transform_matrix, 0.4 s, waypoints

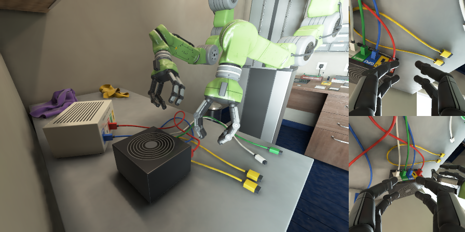R 587 -60 149, 37 51 -78, -36 85 39, 37, tips 19 -26 146, 18 26 146, -18 26 146, -18 -25 146. L 592 124 102, 38 6 -92, -41 91 -11, 32, tips 19 24 146, 18 -24 147, -18 -24 147, -18 24 147. Base. Camera 913 319 325, -62 -66 -41, -72 69 -2
right matrix: -0.858 -0.357 0.368 0.587 -0.133 0.848 0.512 -0.060 -0.495 0.391 -0.776 0.149; gripper: 0.037; thumb: 0.019 -0.026 0.146; index: 0.018 0.026 0.146; middle: -0.018 0.026 0.146; ring: -0.018 -0.025 0.146
left matrix: -0.832 -0.405 0.378 0.592 -0.417 0.907 0.055 0.124 -0.365 -0.112 -0.924 0.102; gripper: 0.032; thumb: 0.019 0.024 0.146; index: 0.018 -0.024 0.147; middle: -0.018 -0.024 0.147; ring: -0.018 0.024 0.147
base: 0.000 0.000 0.000

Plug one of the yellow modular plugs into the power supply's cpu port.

right matrix: -0.886 -0.306 0.347 0.575 -0.092 0.852 0.515 -0.076 -0.453 0.424 -0.784 0.146; middle: -0.018 0.025 0.146
left matrix: -0.547 -0.811 0.208 0.590 -0.812 0.574 0.102 0.187 -0.202 -0.114 -0.973 0.091; gripper: 0.033; middle: -0.018 -0.025 0.147; ring: -0.018 0.025 0.147
